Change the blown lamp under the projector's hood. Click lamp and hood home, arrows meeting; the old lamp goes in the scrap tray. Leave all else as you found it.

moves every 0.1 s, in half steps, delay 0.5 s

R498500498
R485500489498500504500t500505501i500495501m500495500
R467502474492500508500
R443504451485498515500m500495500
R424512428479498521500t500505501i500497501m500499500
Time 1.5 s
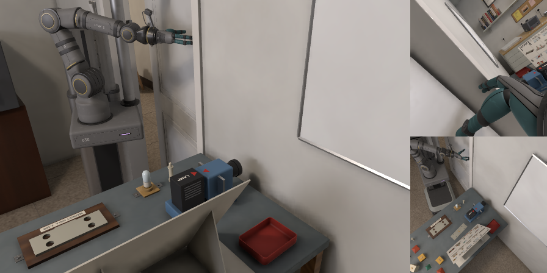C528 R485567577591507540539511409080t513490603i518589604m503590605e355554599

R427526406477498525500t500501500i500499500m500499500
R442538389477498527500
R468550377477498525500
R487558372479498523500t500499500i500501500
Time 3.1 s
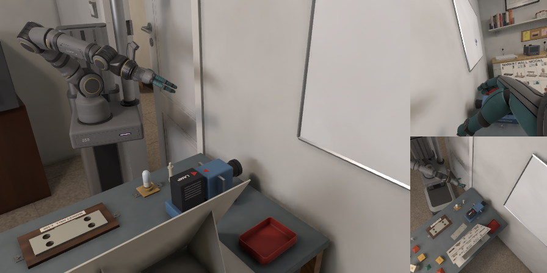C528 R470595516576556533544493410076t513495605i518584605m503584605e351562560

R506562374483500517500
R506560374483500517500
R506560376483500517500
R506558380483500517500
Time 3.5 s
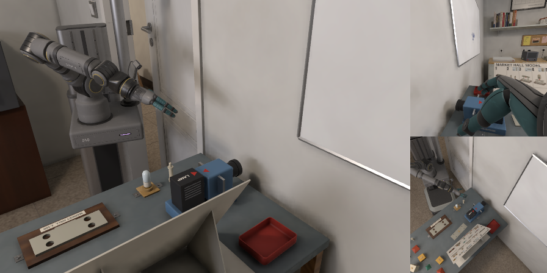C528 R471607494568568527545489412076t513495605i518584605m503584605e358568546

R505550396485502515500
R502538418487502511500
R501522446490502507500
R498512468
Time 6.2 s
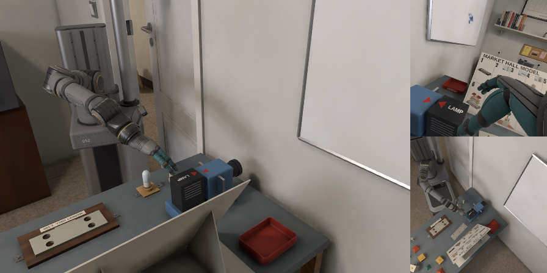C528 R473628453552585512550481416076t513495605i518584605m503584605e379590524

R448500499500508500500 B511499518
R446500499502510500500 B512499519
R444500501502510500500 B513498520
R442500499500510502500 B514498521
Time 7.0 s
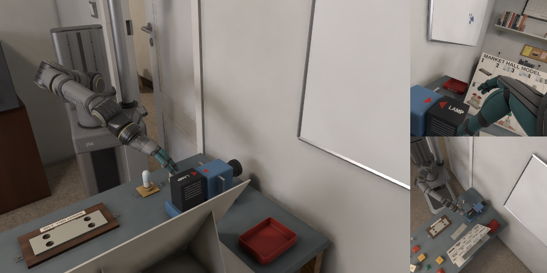C528 R473628453552584512550481416076t513495605i518584605m503584605e376583520

R430500500500512500500 B516498524
R430500500500512500500 B516499525
R432500499500512502500 B516498525
R430500502502512502500 B516498525
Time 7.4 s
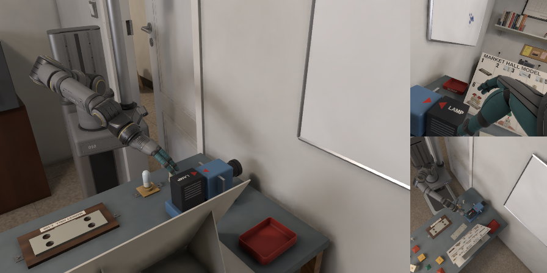C528 R474628453552585512550481416076t513495605i518584605m503584605e375579517

R430498500502512500500 B517498525
R430500500500512500500 B517498525
R432500499500510500500 B516498525
R432500499500510500500 B515499524
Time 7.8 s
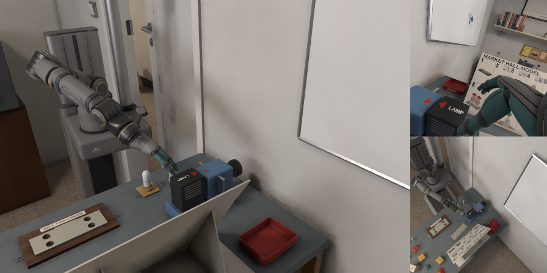C528 R473628453552584512550481416076t513495605i518584605m503584605e375575516

R434498499500510500500 B515499523
R436500499500512500500 B515498523
R438500499500512500500 B514498522
R440500499502510500500 B514498521
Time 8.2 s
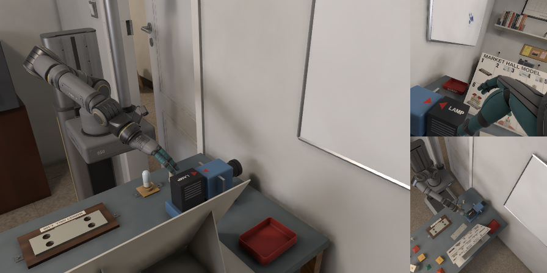C528 R474628453552585512550481416076t513495605i518584605m503584605e375572514

R444500501502510502500 B513499520
R448500499502508502500 B512499520
R450500499500508500500 B511499518
R452500500500508500500 B511498517
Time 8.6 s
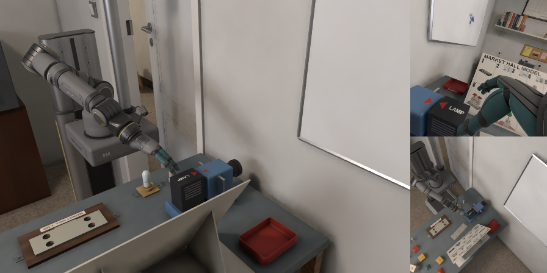C528 R473628453552585512550481416076t513495605i518584605m503584605e375569513

R456500498500508500500 B510498515
R462500498500508500500 B509499514
R464500500500506500500 B508499512
R470500500500506500500 B507499511
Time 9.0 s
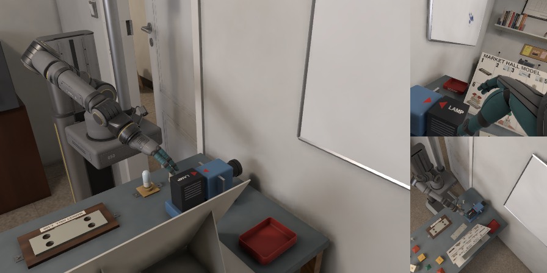C528 R473628453552585512551482416076t513495605i518584605m503584605e375568513

R474500499 B506499509
R478500499500504500500 B505500508
R482500499 B504500506
R488500499 B503500504
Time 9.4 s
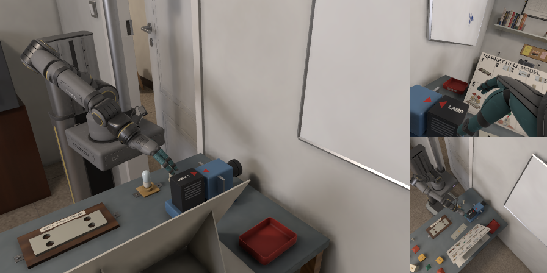C528 R473628453552585512550481415076t513495605i518584605m503584605e376567513

R492498498 B502500503
hold
hold
R500500500
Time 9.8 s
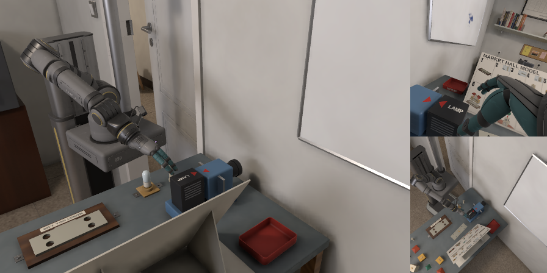C528 R473628453552585512550481416076t513495605i518584605m503584605e375567513

hold
hold
R516514505498500502500
R535530510498500506500t500502500i500498500m500498500
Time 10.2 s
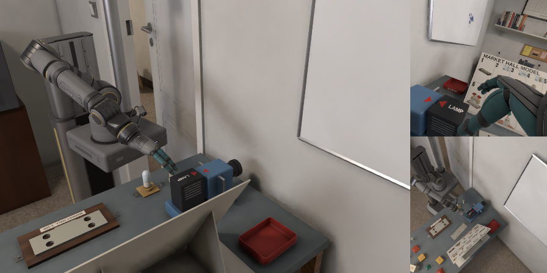C528 R473628453552585512550481416076t513495605i518584605m503584605e375567513

R553550517497500510500t500507501i500496501
R561562521497500510500t500502500i500499500m500498500
R551568521496500508500t500508501i500495501m500497500
R537568518t500499499i500500499m500498500
R521562511t500504499i500495499m500493500
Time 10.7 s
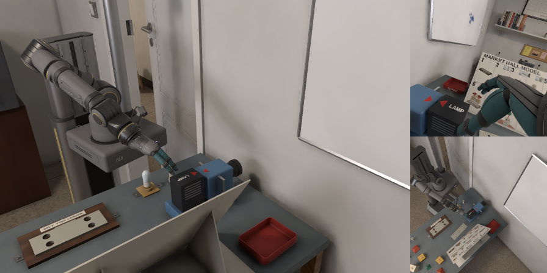C528 R474629454551585512550481416076t513495605i518584605m503584605e376567513

R512550507t500506499i500492499m500495500
R506532504t500504500i500496500m500495500
Rt500505500i500499500m500495500
Rt500501500i500498500m500498500
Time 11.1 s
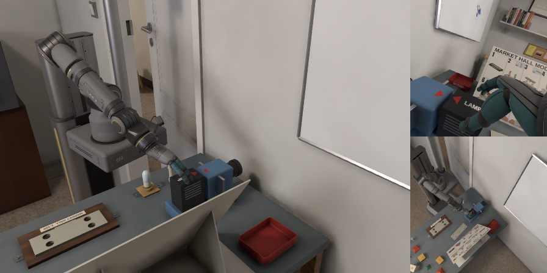C528 R483640457547588511552483416066t513501605i518579606m503581605e391561511

Rt501519499i500485500m500495500
Rt502536492i499473497m500488498
Rt504548484i499466493m500483497
hold
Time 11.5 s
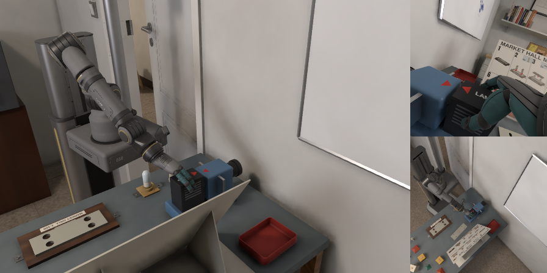C528 R485648458547588510552482416058t513505604i518576605m504575605e399561508

Rt504548482i499466492m500482496
hold
hold
hold
R498494500
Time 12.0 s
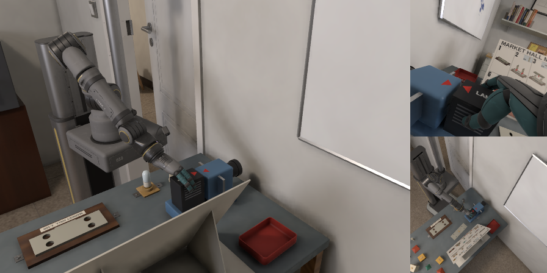C528 R485648458546588511552483416053t513508605i518573605m503573605e399561508

R498486500
R498480500
R498474500
R500462498
R500444500
R500416500
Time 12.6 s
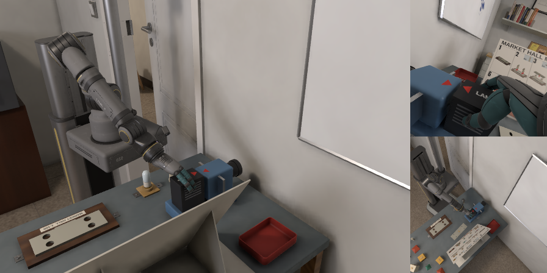C528 R485647458546588511552484416052t512508605i518572605m503573605e399561508

R498394500
R484382497
R462386496
R425420492
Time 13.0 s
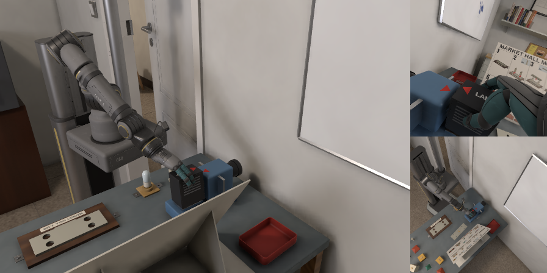C528 R485643458546588510552483416052t512508605i518572605m503573605e397560510

R395458491
R373488488502498500500
R367506489t506548482m501483497e385568528
R377534490e399572525
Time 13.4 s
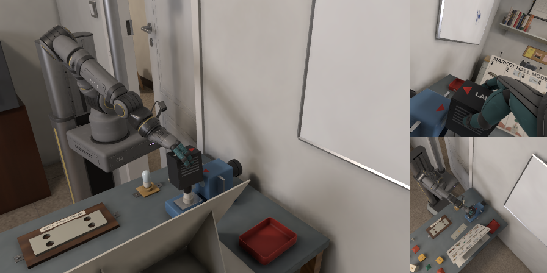C528 R484625458546588510552483416052t512508605i518572605m503573605e391558516

R393564491
R428598494
R458618496
R484626499
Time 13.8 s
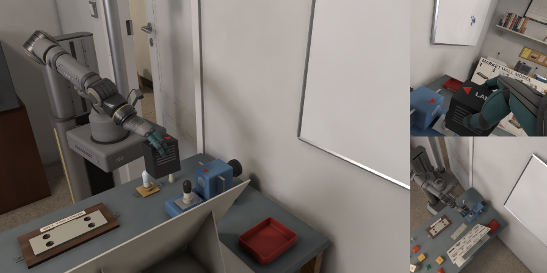C528 R466618457546588510552483416052t512508605i518572605m503573605e374562522

R496620500
R500598500
R500572500
R500542500
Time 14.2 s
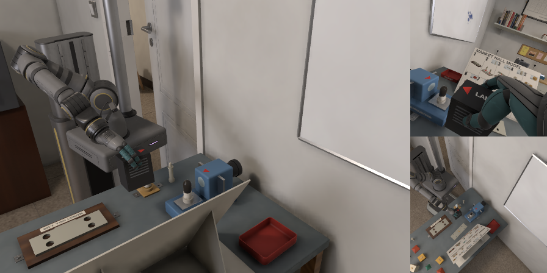C528 R448632456546588511552483416052t512508605i518572605m504573605e358576525

R500522500
hold
R502502498t507548481
hold
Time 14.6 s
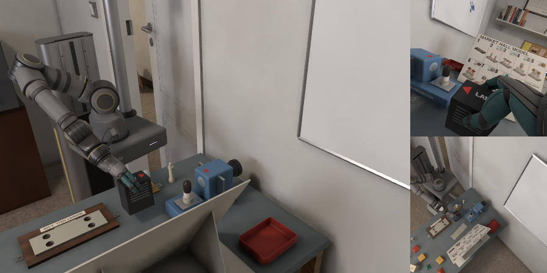C528 R448650456546588511552483416052t512508605i518572605m504573605e359580518

hold
hold
hold
hold
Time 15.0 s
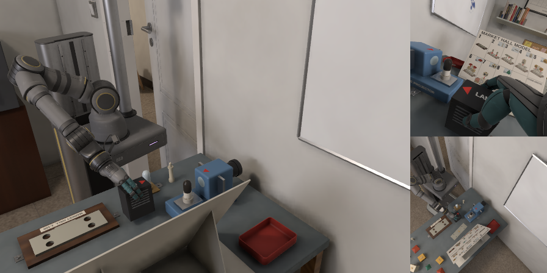C528 R447653456546588511552483416052t513508605i518572605m504573605e359580517

R502500500
hold
hold
hold
R504512498504500506500
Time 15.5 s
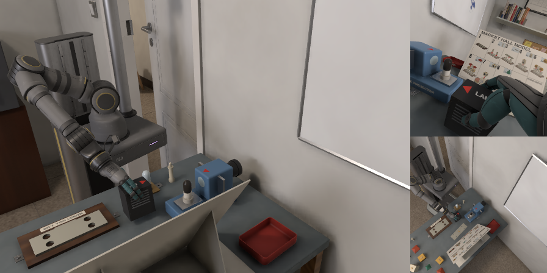C528 R448653456546588511552483416051t515508605i518572605m504572605e359580517

R508522496506500508500
R508528494506500508500t503548482
R506524496504500506500t502538490i499475496m500488498
R502516498t500514499i500491500m500496500
Rt501500500i500501500m500501500
Rt501499500i500501500m500501500
Rt500499500i500502500m500502500
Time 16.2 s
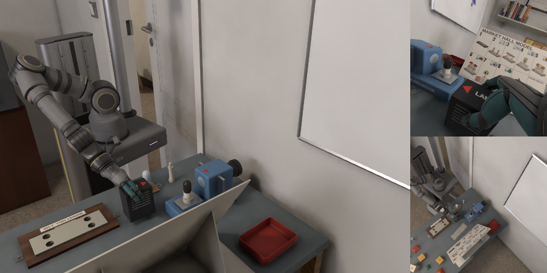C528 R448655456544589513553487416051t515508605i518572605m504572605e362579514

Rt500499500i500502500m500502500
Rt500496499i500505500m500505500
Rt499490499i500510500m500510500
Rt498492499i500508500m500509500
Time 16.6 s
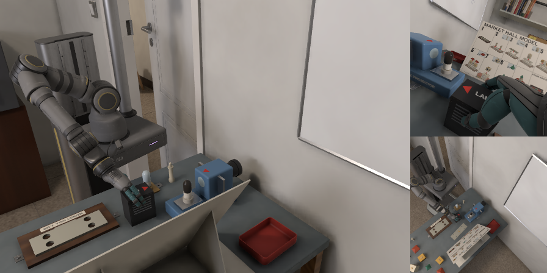C528 R448658455542590514553489416055t515506605i518574605m503574605e363578513

Rt498496500i500503500m500504500
Rt499500500i500498500m500499500
Rt499502501i500496500m500497500
Rm500497500
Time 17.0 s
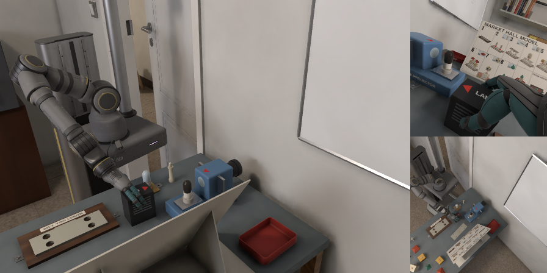C528 R449658455542590514553489416062t515503604i518578605m503577605e363578513

hold
hold
R500478498502502500500t500499500i500502500m500501500
R500454498504502498500m500501500
R500422498506504498500i500501500
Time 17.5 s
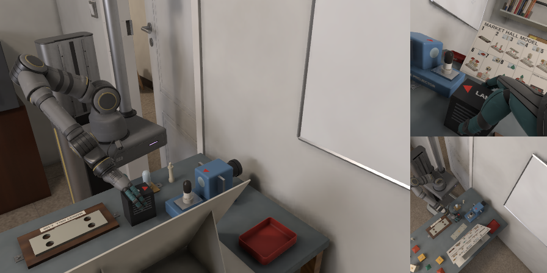C528 R449658455542590514553489416071t513498604i518581605m503582605e363578513

R504402500510504497500t500502500i500496500m500497500
R522394501512506497500t500508500i500490500m500491500
R544400502512506495500t500511500i500487500m500488500
R576424504512506495500t500510500i500488500m500488500
R600452505512506495500t500509500i500494500m500495500
